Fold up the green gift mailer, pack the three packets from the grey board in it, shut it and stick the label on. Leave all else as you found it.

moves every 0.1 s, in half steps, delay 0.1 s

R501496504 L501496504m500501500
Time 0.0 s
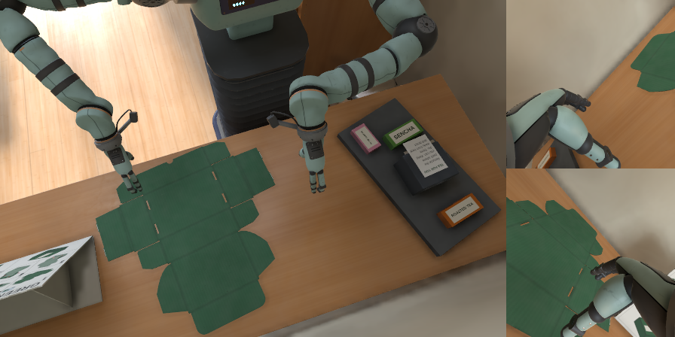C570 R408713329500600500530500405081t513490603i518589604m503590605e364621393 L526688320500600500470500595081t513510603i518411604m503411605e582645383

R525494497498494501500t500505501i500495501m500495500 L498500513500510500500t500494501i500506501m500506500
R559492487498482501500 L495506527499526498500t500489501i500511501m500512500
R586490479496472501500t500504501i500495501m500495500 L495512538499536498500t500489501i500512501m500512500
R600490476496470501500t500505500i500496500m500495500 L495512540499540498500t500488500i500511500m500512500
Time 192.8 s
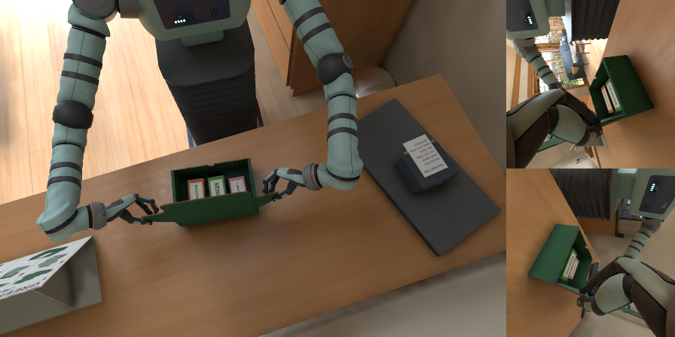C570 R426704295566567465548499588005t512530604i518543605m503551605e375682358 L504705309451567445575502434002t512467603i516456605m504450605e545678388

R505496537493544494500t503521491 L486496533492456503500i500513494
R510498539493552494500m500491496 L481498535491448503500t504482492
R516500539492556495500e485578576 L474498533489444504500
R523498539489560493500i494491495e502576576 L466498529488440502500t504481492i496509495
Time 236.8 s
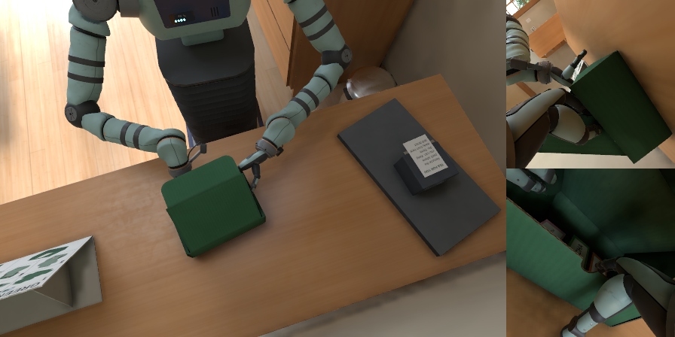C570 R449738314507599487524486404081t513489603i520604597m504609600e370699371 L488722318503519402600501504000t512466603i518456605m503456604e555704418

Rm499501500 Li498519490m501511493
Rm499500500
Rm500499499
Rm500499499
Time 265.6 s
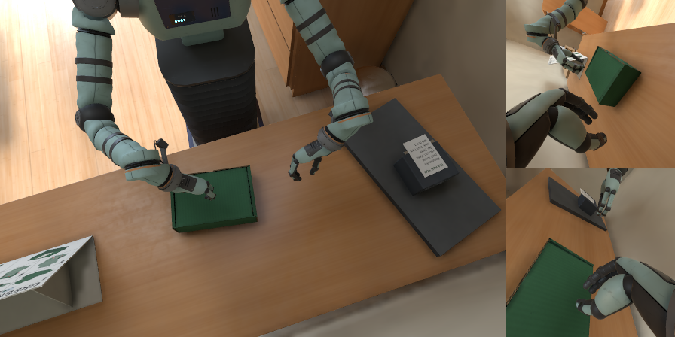C570 R456706312500600500598500481020t513524604i517556605m504557605e385690361 L526698324506592462597503522025t513480604i518442606m504442605e553695405

R478492487497452499500 L573498567490528457500
R489492493497476499500 L578502567492524454500
L578506567490524455500e540498558
L579508565490524455500e531506561
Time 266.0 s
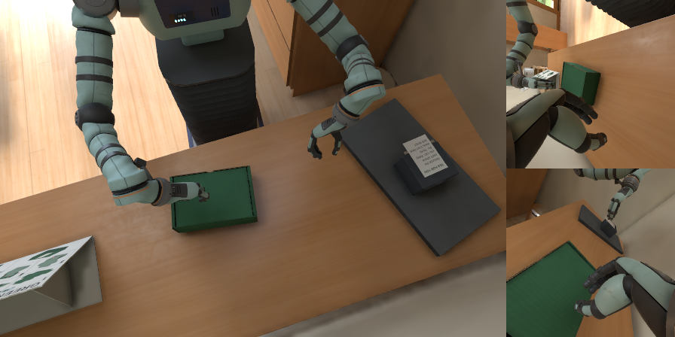C570 R452705309502600499599498514022t513522605i517557606m504557606e388686358 L542698338523583450596473500025t513480604i518442606m504442605e564693417

R499498503500500500500 L581510564491524452500e526508565
L580510567491522452500e517514570
L580510567489522453500e508522574
L582508566489522453500e496532576
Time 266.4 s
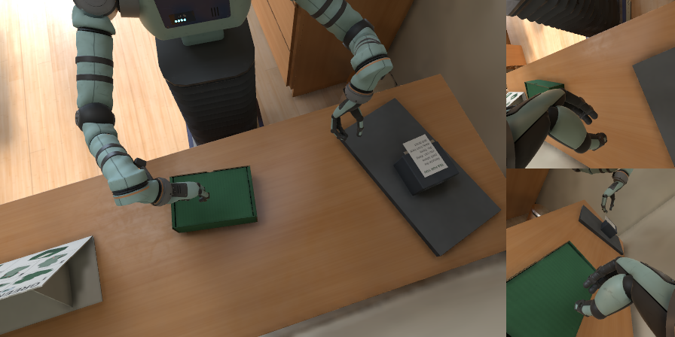C570 R452705309502600499599498514022t513522605i517557606m504557606e388686358 L560700352539567437580441486025t513480604i518442606m504442605e570695432

L583510563489522453500e479544571
L585514558488524451500e461556563
L589520551488524451500e445564552
L594528536488522451500
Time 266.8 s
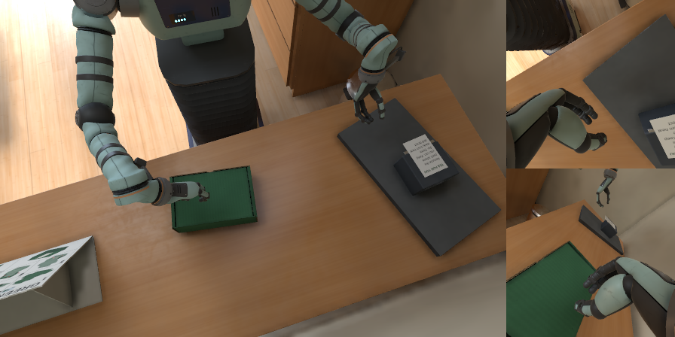C570 R452705309502600499599499514022t513522605i517557606m504557606e388686358 L578702365546546424550416480025t513480604i518442606m504442605e565704449

L594540519489520453500
L586552503491518458500
L568558488492512467500
L543560478e471518491
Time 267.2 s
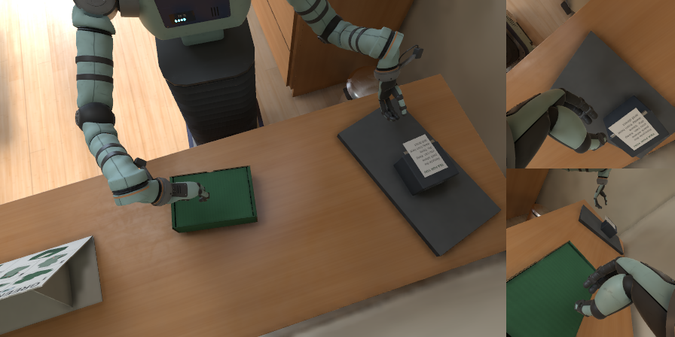C570 R452705309502600499599499514022t513522605i517557606m504557606e388686358 L598709369543524413516403481025t513480604i518442606m504442605e554715455

L519550476498500494500e480514482
L505526485
L499506498
hold
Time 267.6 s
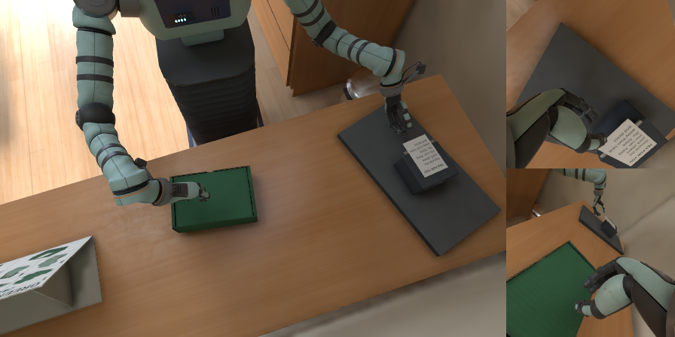C570 R453706309502600499599499514022t513522605i517557606m504557606e388686358 L604720364542519411508402482025t513480604i518442606m504442605e550717454

R497496503
hold
hold
R496498499 L497498499
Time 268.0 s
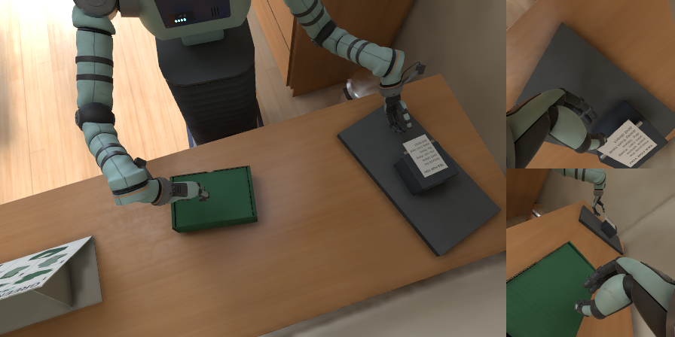C570 R452705309502600499599499514022t513522605i517557606m504557606e388686358 L604720365542519411508402483025t513480604i518442606m504442605e550718454

hold
L498496501
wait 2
R510498488499500503500 L508496482i500503500m500501501
R522498473498500505500 L519496463t500497501i500506500m500504501
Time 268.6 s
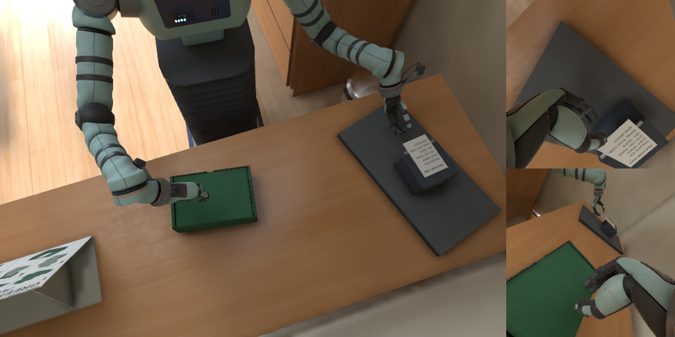C570 R452705309502600499599499514022t513522605i517557606m504557606e388686358 L604720364543519412508402483025t513480604i518442606m504442605e550718453

R526498467 L521496458m500505500
R522496473499500503500 L517496464t500496501i500506500m500506500e509490461
R510496488499502503500 L510496475t500495500i500506500m500506500e504494469
L503494486t500494500i500506500m500505500e503494480
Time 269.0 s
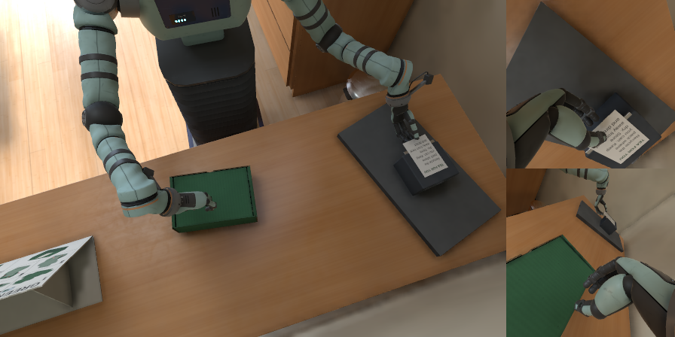C570 R457706302499600499599502514022t513522605i517557606m504557606e396680355 L609720356542519411508402482017t513477605i518448606m504446605e553715446

R497496503498500501500 L500494494t500494500i500507500m500506500
Lt500494500i500507500m500506500
Lt500494499m500506499
R498496501 L498494501t500494499m500505499
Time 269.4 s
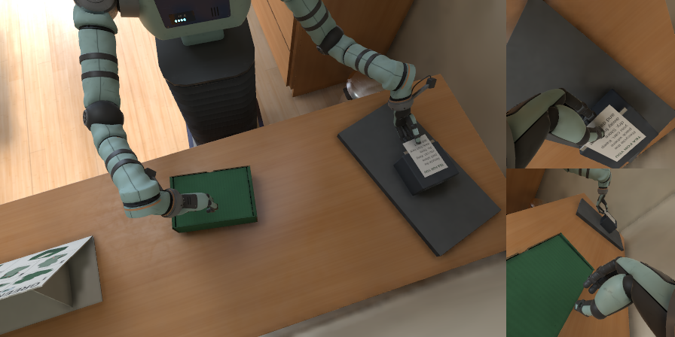C570 R458706302498600498599503514022t513522605i517557606m504557606e397679355 L609720353543519412508402483004t513471605i518455606m504453606e554714443

L497486503i500503499m500501499
L496476506t501492498i500506498m500501499
L495470510t501487495i499510496m500503498
L492462514t502483493i498512495m500504498
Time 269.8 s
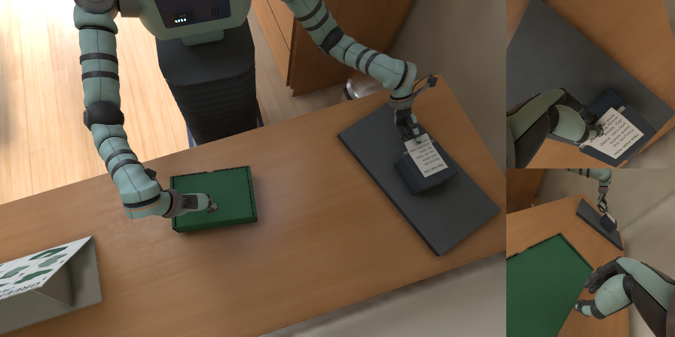C570 R458706301497600498599503514022t513522605i517557606m504557606e397679355 L609718354543519412508402482000t513468605i518459605m504457605e554714443

L488448515e509492495
L481440513t502483493i497511495m500506498e509492490
L451452507500502500500i496509496e497502497
L422472501498504501500t502482493e481514501
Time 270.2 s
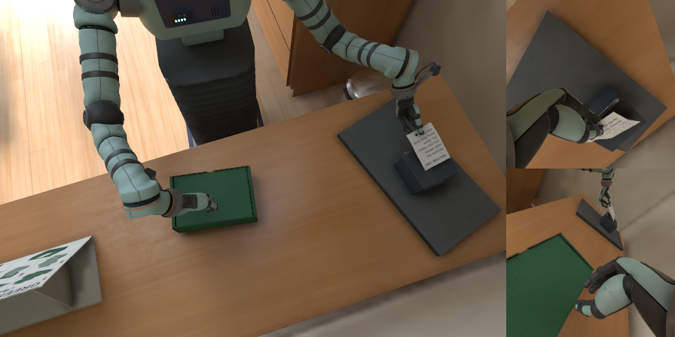C570 R458705301498600498599503514022t513522605i517557606m504557606e397679355 L607708356543519412508402483000t513468605i520462604m503457605e556712443

L406486498497504499500e471522502
L401494498497506499500e467524502
L403498497e463522499
L403498497498504501500e462520495
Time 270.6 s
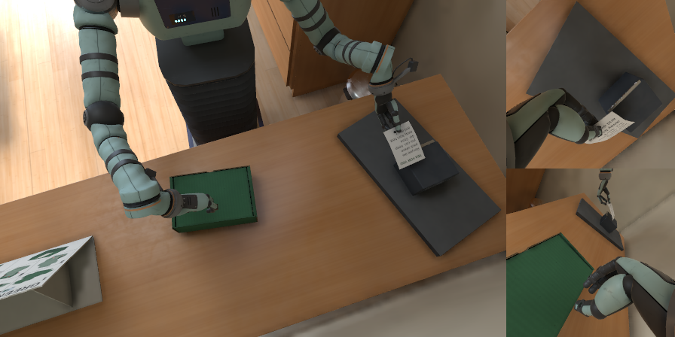C570 R458706301498600498599503514022t513522605i517557606m504557606e397679355 L588705356540518410507402484000t511468604i515461604m503458605e551717444

L403496497498506501500e461520491
L402498495498506501500e460520489
L402498495498506501500e457518488
L403496497e455516487
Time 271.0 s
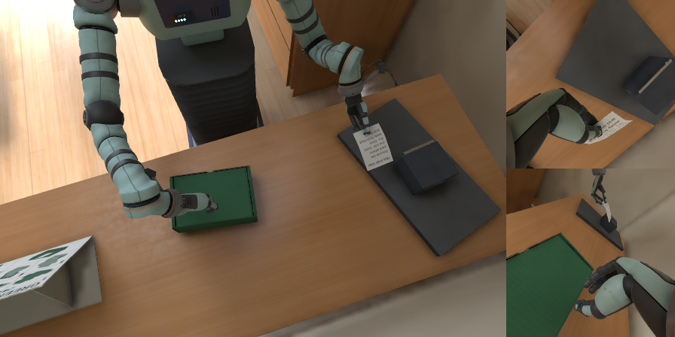C570 R458706301498600498599503514022t513522605i517557606m504557606e397679355 L567705355537517409506401485000t511468605i515461604m503458605e542721443

L403496497499504498500e454514485
L403498497499506498500e451514484
L405498496498506501500e456512484
L405496496498506501500e477504485
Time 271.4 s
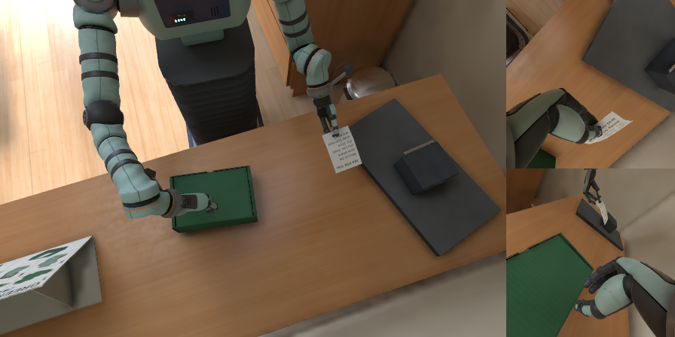C570 R458706301498600498599503514022t513522605i517557606m504557606e397679355 L546705353535516407505401485000t511468605i515461604m503458605e531725440

L406496498e485500482
L406498498498504501500e488498479
L405498496498506501500e492496473
L405498496498506501500e489494466
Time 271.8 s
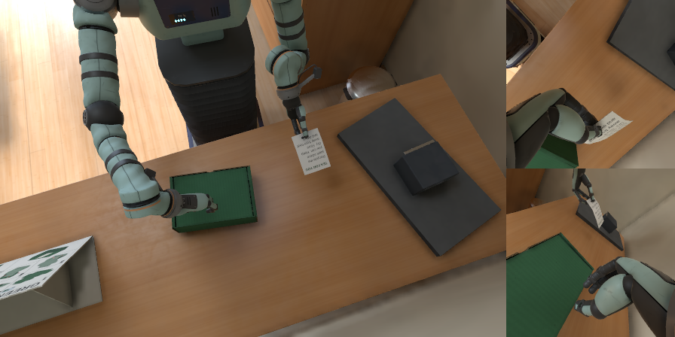C570 R458706301498600498599503514022t513522605i517557606m504557606e397679355 L525704352532514406504401486000t511468605i515461604m503458605e526725437

L406498498500506500500e486492461
L406498498500506500500e470494464
L405498496498506501500t505482493i501509496m501506497
L405496496498506501500
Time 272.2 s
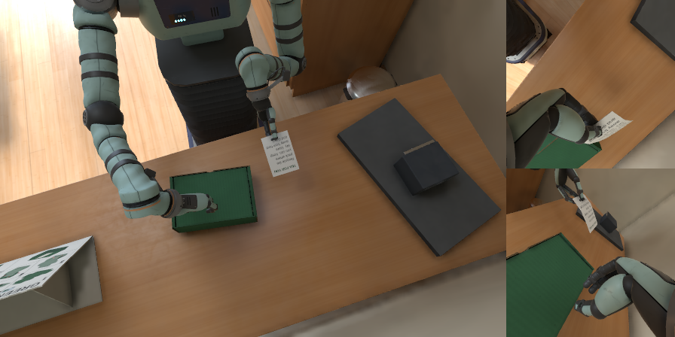C570 R458706301498600498599503514022t513522605i517557606m504557606e397679355 L504704351529513405503401487000t511468605i515461604m503458605e522724429

L406496498
L406498498498506501500
L406498498e457488469
L406498498498506501500e466480455
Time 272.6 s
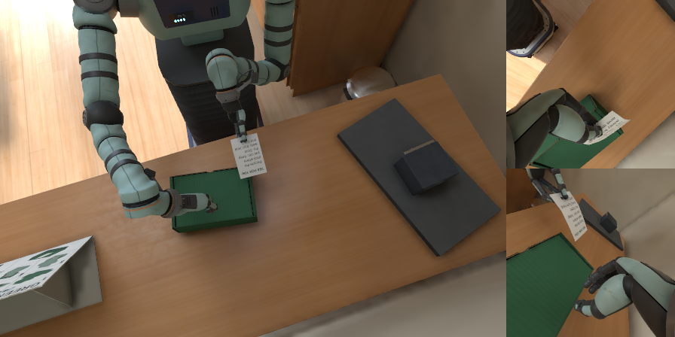C570 R457706301498600498599503514022t513522605i517557606m504557606e397679355 L483704349526512404503401489000t511468605i515461604m503459605e509723424

L407496496e474472446
L410498493500506500500e478464440
L418504479498508501500e492454426
L431512462498508501500e508440412
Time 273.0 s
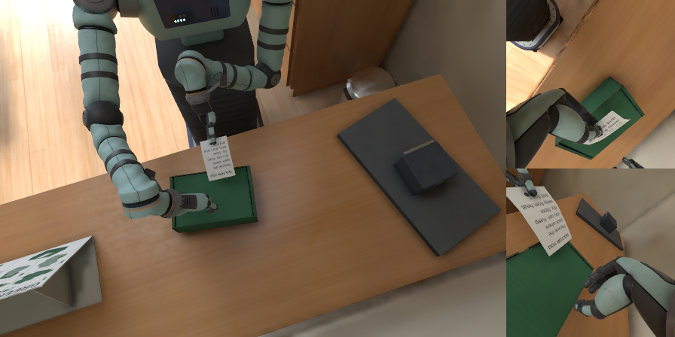C570 R457705301498600498599503514022t513522605i517557606m504557606e397679355 L462704348523511403502401490000t511468605i515461604m503459605e501718413

L465522438500506500500e531432410
L496526420500506500500e546434421
L513524421
L516520434501504502500
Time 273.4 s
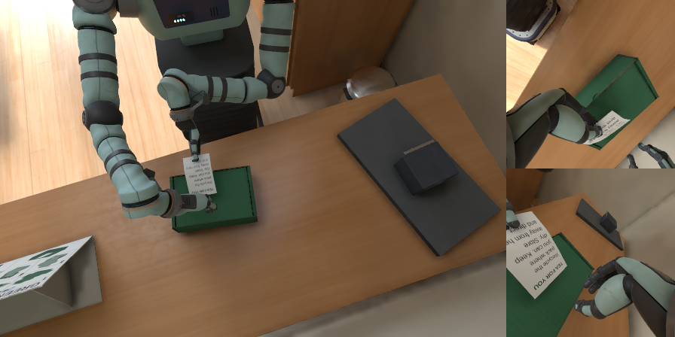C570 R457706301498600498599503514022t513522605i517557606m504557606e397679355 L452709335519509402501400491000t511468605i515461604m503459605e506705396

L512510464
hold
L503496501
hold
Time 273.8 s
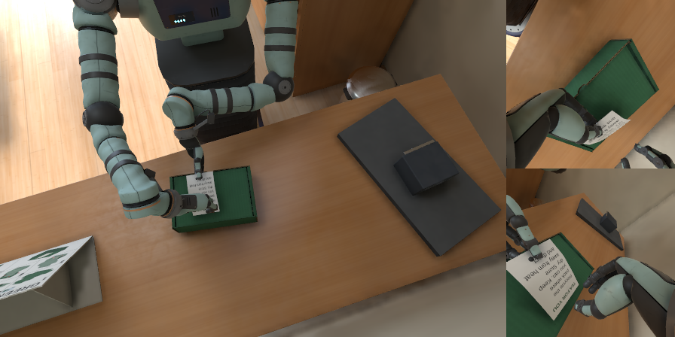C570 R457706301498600498599503514022t513522605i517557606m504557606e397679355 L454712326518509402501400491000t511468605i515461604m503459605e510699391

hold
hold
R503496503
R505496502 L503498503
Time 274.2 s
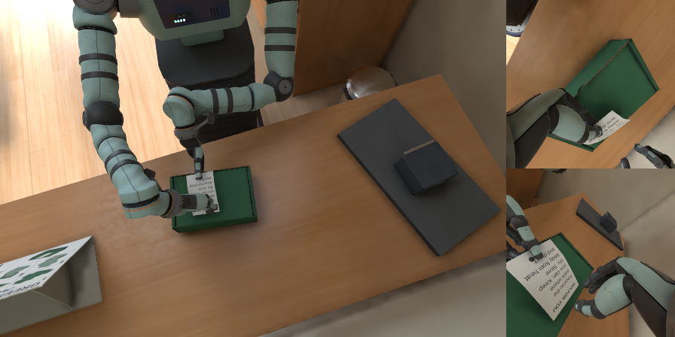C570 R457706301498600498599503514022t513522605i517557606m504557606e397679355 L454712325517509402501400491000t511468605i515461604m503459605e510699391

R503496503
hold
hold
R498520507499500498500 L503504501507500514500
